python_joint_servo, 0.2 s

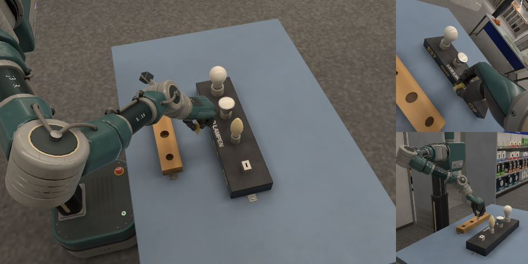R joints 92 71 -124 121 39 -34 54, 457 -212 124, 0 0 -100, 92 40 0, 6, tips 15 36 124, 24 57 126, 6 57 125, -10 43 56, -22 42 51. Torso joints 781. Base. Camera 347 -770 874, 12 58 -81, 97 -23 -2
arm.servo_j([1.597, 1.239, -2.159, 2.113, 0.685, -0.597, 0.937])
arm.gripper.move(0.006)
arm.move_thumb(0.015, 0.036, 0.124)
arm.move_index(0.024, 0.057, 0.126)
arm.move_middle(0.006, 0.057, 0.125)
arm.move_ring(-0.010, 0.043, 0.056)
arm.move_little(-0.022, 0.042, 0.051)
torso.move(0.781)
base.move(0.000, 0.000, 0.000)

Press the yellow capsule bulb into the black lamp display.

arm.servo_j([1.638, 1.247, -2.149, 1.944, 0.969, -0.505, 0.630])
arm.gripper.move(0.000)
arm.move_thumb(0.017, 0.056, 0.116)
arm.move_index(0.021, 0.046, 0.121)
arm.move_middle(0.005, 0.049, 0.121)
